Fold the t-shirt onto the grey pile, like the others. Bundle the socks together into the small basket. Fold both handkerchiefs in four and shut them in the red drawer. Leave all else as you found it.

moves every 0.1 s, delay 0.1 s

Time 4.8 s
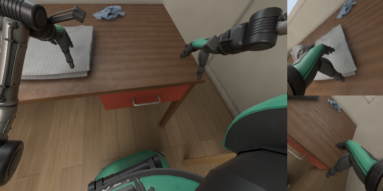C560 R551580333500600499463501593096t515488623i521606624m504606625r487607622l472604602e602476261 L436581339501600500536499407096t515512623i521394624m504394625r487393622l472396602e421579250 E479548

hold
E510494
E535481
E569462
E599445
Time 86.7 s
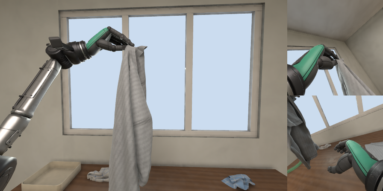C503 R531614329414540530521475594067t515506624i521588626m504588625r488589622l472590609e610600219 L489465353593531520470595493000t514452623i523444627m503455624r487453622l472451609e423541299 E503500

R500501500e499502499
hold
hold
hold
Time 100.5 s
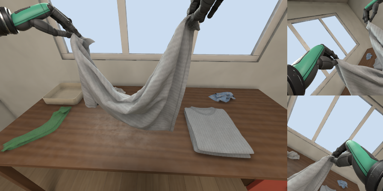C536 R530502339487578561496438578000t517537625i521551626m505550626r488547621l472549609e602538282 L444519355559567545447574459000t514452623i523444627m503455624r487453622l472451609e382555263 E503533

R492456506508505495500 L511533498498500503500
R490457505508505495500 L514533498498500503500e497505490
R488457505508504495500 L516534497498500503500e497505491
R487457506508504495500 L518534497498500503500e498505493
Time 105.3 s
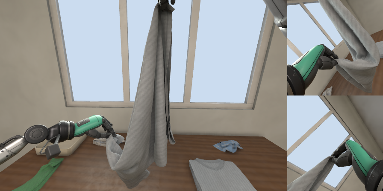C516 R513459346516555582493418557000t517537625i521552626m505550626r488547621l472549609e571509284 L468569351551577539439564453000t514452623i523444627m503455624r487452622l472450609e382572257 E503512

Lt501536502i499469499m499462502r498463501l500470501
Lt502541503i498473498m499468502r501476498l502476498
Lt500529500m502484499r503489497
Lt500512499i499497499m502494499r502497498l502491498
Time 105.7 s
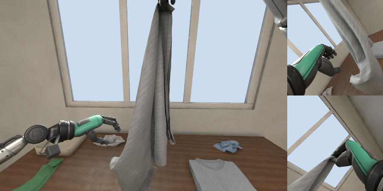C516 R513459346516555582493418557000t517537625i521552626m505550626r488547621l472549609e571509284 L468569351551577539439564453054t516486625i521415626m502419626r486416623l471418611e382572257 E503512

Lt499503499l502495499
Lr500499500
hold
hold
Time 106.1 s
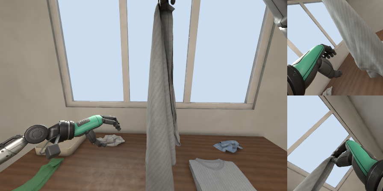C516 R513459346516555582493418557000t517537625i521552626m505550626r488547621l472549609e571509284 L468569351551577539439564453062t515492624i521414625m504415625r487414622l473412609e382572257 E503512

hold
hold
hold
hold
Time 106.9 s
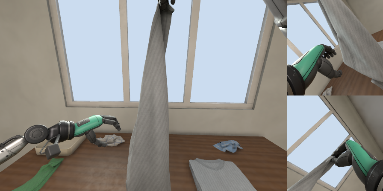C516 R513459346516555582493418557000t517537625i521552626m505550626r488547621l472549609e571509284 L468569351551577539439564453062t515492624i521414625m504415625r487414622l473412609e382572257 E503512

hold
hold
hold
hold
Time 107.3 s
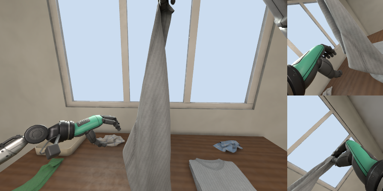C516 R513459346516555582493418557000t517537625i521552626m505550626r488547621l472549609e571509284 L468569351551577539439564453062t515492624i521414625m504415625r487414622l473412609e382572257 E503512

L492495496497501500500
L482488492493502500500
L472481488489503500500
L468478484486503499500
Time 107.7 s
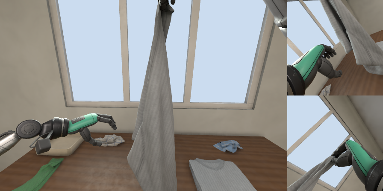C516 R513459346516555582493418557000t517537625i521552626m505550626r488547621l472549609e571509284 L463566348552579533438561450062t515492624i521414625m504415625r487414622l473412609e381570255 E503512

L474481483484503499500
L483488484484502498500
L491494485486500494500
L496499484488497491500
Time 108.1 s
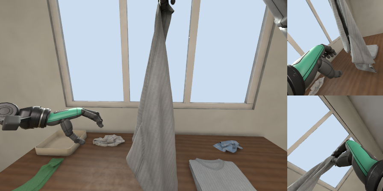C515 R513459346516555582493418557000t517537625i521552626m505550626r488547621l472549609e571509284 L453559341555583513438551440062t515492624i521414625m504415625r487414622l473412609e378563252 E503512

L498501484489496490500
L498501485489495490500
L499501486489496490500e493481480
L500501487489496490500e497497485
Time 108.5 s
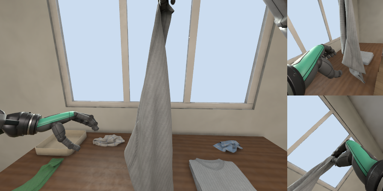C515 R513459346516555582493418557000t517537625i521552626m505550626r488547621l472549609e571509284 L453559334566575504450548428062t515492624i521414625m504415625r487414622l473412609e374557244 E503512

L500501487489496491500e500515487
L499502487489496490500e502525487
L498501487489496490500
L498502488489495490500
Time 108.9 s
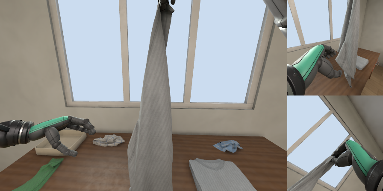C516 R513459346516555582493418557000t517537625i521552626m505550626r488547621l472549609e571509284 L453559328577564497462542418062t515492624i521414625m504415625r487414622l473412609e374561237 E503512

L498501490490496491500
L499501492493497493500
L500500496496499496500
hold
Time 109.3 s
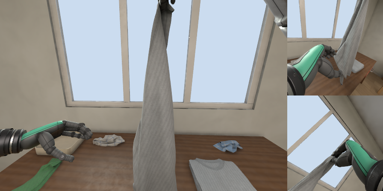C516 R513459346516555582493418557000t517537625i521552626m505550626r488547621l472549609e571509284 L452559324584554495471535411062t515492624i521414625m504415625r487414622l473412609e375569232 E503512

L500500500
hold
hold
hold
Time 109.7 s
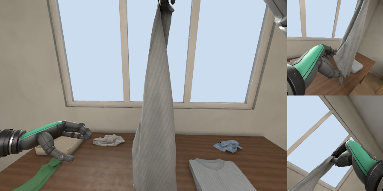C516 R513459346516555582493418557000t517537625i521552626m505550626r488547621l472549609e571509284 L452559324584554494471535411062t515492624i521414625m504415625r487414622l473412609e375569232 E503512

hold
hold
hold
hold
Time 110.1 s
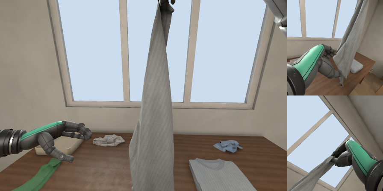C516 R513459346516555582493418557000t517537625i521552626m505550626r488547621l472549609e571509284 L452559324584554494471535411062t515492624i521414625m504415625r487414622l473412609e375569232 E503512

hold
hold
hold
L501499499
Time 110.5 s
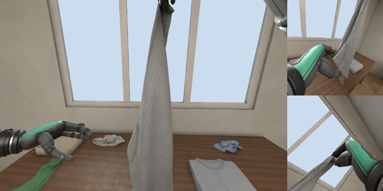C516 R513459346516555582493418557000t517537625i521552626m505550626r488547621l472549609e571509284 L452559324584554494471535411062t515492624i521414625m504415625r487414622l473412609e375569232 E503512

hold
hold
hold
hold
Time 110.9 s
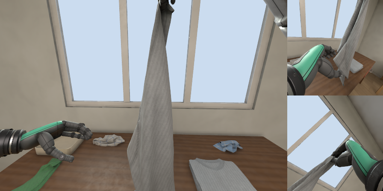C516 R513459346516555582493418557000t517537625i521552626m505550626r488547621l472549609e571509284 L452559324584554494471535411062t515492624i521414625m504415625r487414622l473412609e375569232 E503512

hold
E500501
E494514
E484536
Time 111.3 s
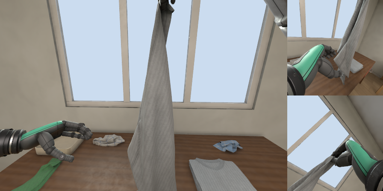C516 R513459346516555582493418557000t517537625i521552626m505550626r488547621l472549609e571509284 L452559324584554494471535411062t515492624i521414625m504415625r487414622l473412609e375569232 E503512

E476552
E477550
hold
hold
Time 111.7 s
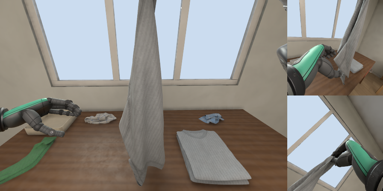C527 R503454347508555583488418556000t517537625i521552626m505550626r488547621l472549609e565504291 L444554320584554501479535408062t515492624i521414625m504415625r487414622l473412609e375565221 E498523

hold
hold
hold
hold
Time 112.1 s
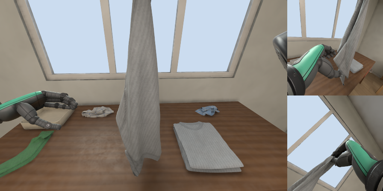C528 R501453347507555583487418556000t517537625i521552626m505550626r488547621l472549609e564504292 L442554319584554503481535408062t515492624i521414625m504415625r487414622l473412609e375564219 E497525

hold
hold
hold
hold
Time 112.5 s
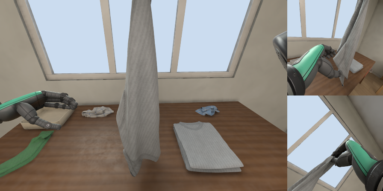C528 R501453347507555583487418556000t517537625i521552626m505550626r488547621l472549609e564504292 L442554319584554503481535408062t515492624i521414625m504415625r487414622l473412609e375564219 E497525

hold
hold
hold
hold
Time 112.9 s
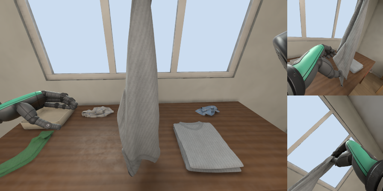C528 R501453347507555583487418556000t517537625i521552626m505550626r488547621l472549609e564504292 L442554319584554503481535408062t515492624i521414625m504415625r487414622l473412609e375564219 E497525

hold
hold
hold
hold
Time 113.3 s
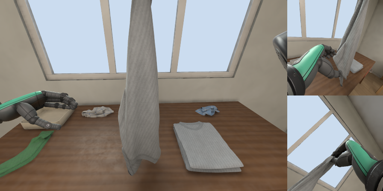C528 R501453347507555583487418556000t517537625i521552626m505550626r488547621l472549609e564504292 L442554319584554503481535408062t515492624i521414625m504415625r487414622l473412609e375564219 E497525

hold
hold
hold
hold
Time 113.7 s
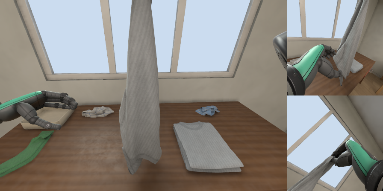C528 R501453347507555583487418556000t517537625i521552626m505550626r488547621l472549609e564504292 L442554319584554503481535408062t515492624i521414625m504415625r487414622l473412609e375564219 E497525

hold
hold
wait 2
R500499499500497500500 L499499500500499500500
R500499499500494500500 L499499501499499500500
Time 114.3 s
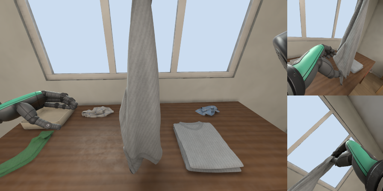C528 R501453347507555583487418556000t517537625i521552626m505550626r488547621l472549609e564504292 L442554319584554503481535408062t515492624i521414625m504415625r487414622l473412609e375564219 E497525

R501500498500491500500 L498499502499499500500
R501500498500489500500 L497498503499499499500
R501500499500488500500 L497498503499499499500
R501499498500487500500 L497498502499499500500
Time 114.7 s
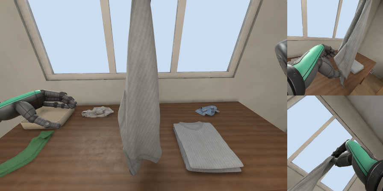C528 R500453346495555583479418553000t517537625i521552626m505550626r488547621l472549609e568507293 L441553320585553503483533407062t515492624i521414625m504415625r487414622l473412609e375563220 E497525

R501499498500487500500 L497498502499498500500
R500500498500487500500 L497498502
R501500498500488500500 L497498502500499499500
R501499499500488500500 L497498503499499499500
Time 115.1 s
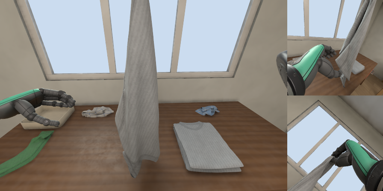C528 R500454346479555581469418548000t517537625i521552626m505550626r488547621l472549609e572511294 L440552321585553504485532407062t515492624i521414625m504415625r487414622l473412609e375563220 E497525

R500499499500487500500 L497498503499498499500
R500500499500487500500 L497498502
R501500499500487500500 L497498502499499499500
R501499499500487500500 L497498503499499499500
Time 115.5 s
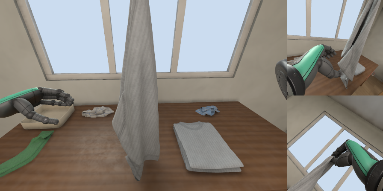C528 R499454345465555576461418542000t517537625i521552626m505550626r488547621l472549609e574515295 L438552323585552506487532406062t515492624i521414625m504415625r487414622l473412609e375562220 E497525

R500499499500488500500 L497498503499498500500
R500500499500488500500e504506501 L496498502499498500500
R500500499500487500500 L496498502
R500500499500487500500 L497498502499499499500
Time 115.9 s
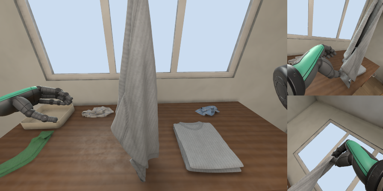C528 R499454345452555568454418534000t517537625i521552626m505550626r488547621l472549609e576519296 L437551324586551507490530405062t515492624i521414625m504415625r487414622l473412609e375561220 E497525

R500500499500488500500 L497499503
R500500500500488500500 L497498503499498499500
R500499499500487500500 L497498503
R500499499500487500500 L497498502499499500500
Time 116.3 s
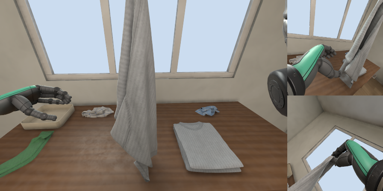C528 R498454344440555558448418524000t517537625i521552626m505550626r488547621l472549609e575522297 L436551325586550508492529405062t515492624i521414625m504415625r487414622l473412609e374561220 E497525

R499500499500487500500 L496498502499499499500
R499500499500488500500 L497498502499498499500
R499500499500488500500 L497498503
R500500500499487500500 L497498503500499500500
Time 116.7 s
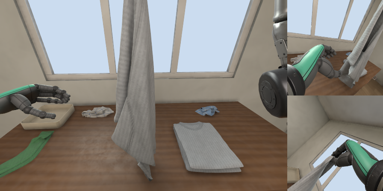C528 R498454343430555546444418514000t517537625i521552626m505549626r488547621l472549609e573523298 L434550326586550509494527404062t515492624i521414625m504415625r487414622l473412609e374560221 E497525

R500499500499487500500 L496498502499499499500
R499499499500488500500 L497498502499498499500
R499500499500488500500 L497498502
R500500499500488500500 L497498502499499500500
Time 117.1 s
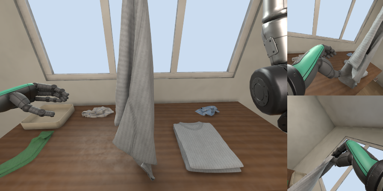C528 R497454343423555531443418504000t517538625i521552626m505549626r488547621l472549609e568522299 L433549328587549510496527404062t515492624i521414625m504415625r487414622l473412609e374559221 E497525

R499499499500490500500 L497498502499499500500
R500499500500493500500 L498499502
R500500499500496499500
R500499499
